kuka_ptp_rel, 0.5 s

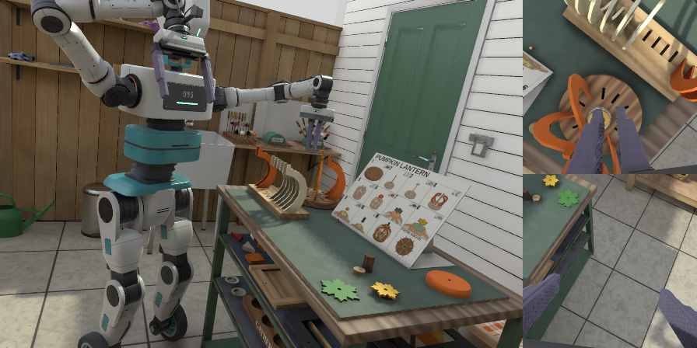R joints 153 51 -112 113 107 -90 66, 441 -252 401, 49 -9 -87, -17 -99 0, 128. L joints 116 62 -102 89 102 -101 -46, 470 389 242, 1 0 -100, -96 -28 -1, 16. Torso joints 402. Base. Camera 1191 -903 459, -57 78 -24, 77 61 16

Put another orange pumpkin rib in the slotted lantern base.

R: PTP_REL {A1 -0.04, A2 0.03, A3 -0.03, A4 0.13, A5 -0.06, A6 0.07, A7 0.09}
L: PTP_REL {A1 3.66, A2 12.20, A3 1.91, A4 32.25, A5 4.75, A6 -0.43, A7 -12.88}
